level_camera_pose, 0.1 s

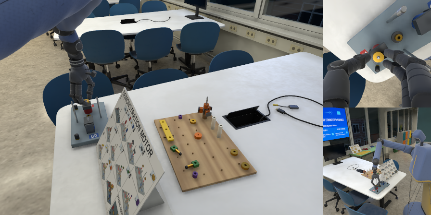R -376 551 900, 0 100 0, -34 0 -94, 30, tips 0 -27 177, 15 26 178, -15 26 178. Base. Camera 650, 0 56 83, 100 1 0
R406638475500600500466500406030t500500500i500500500m500500500 B500500500

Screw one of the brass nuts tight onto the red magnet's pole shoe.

R405638475500600501507501400031
